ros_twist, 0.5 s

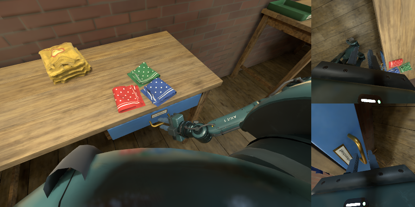R 391 -202 721, 75 40 -54, -58 0 -81, 28. L 281 348 1094, 7 -5 -100, 83 -55 9, 29. Base. Head -25 52. Camera 97 -32 1306, 56 -26 -79, -42 -91 0

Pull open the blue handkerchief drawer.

right_twist: {linear: {x: 0.001, y: 0.000, z: 0.000}, angular: {x: 0.00, y: 0.00, z: 0.00}}
right_gripper: {position: 0.018}
left_twist: {linear: {x: 0.000, y: 0.000, z: 0.000}, angular: {x: 0.00, y: 0.00, z: 0.00}}
left_gripper: {position: 0.029}
cmd_vel: {linear: {x: 0.000, y: 0.000}, angular: {z: 0.000}}
head: {pan: 0.00, tilt: 0.00}
